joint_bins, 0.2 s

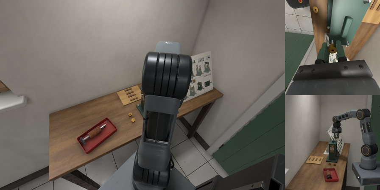R joints 56 12 101 0 67 -146, 296 -351 991, 0 0 -100, 100 1 0, 23. Torso joints 414. Base. Head -45 46. Camera -3 109 1443, 49 -49 -72, -71 -70 0

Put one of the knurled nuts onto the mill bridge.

128 129 130 128 125 128 0 128 128 128 128 128 128
